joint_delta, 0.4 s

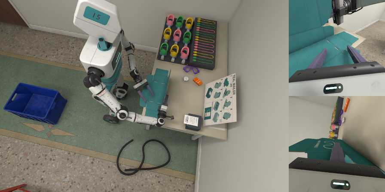R joints 47 23 -44 41 129 -77 -14, 572 -71 884, 6 98 -18, 0 -18 -98, 0. L joints 11 21 -65 107 -22 -38 55, 421 -88 805, 69 -58 -43, -59 -80 14, 88. Torso joints 387. Base. Camera 491 -687 2159, -8 41 -91, 97 24 2

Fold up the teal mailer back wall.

R507506474501524501496500 L437457537472395508548501 B500500500
